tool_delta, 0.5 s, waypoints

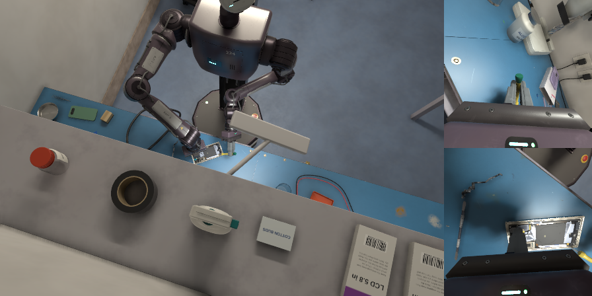R -134 1440 397, 0 100 0, 94 0 33, 0. L 49 1395 385, -1 54 -84, -60 -67 -42, 8. Base. Camera 1459, 0 96 28, 100 0 0

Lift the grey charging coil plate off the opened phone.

R501500500 L501481511500485476492 B500500500
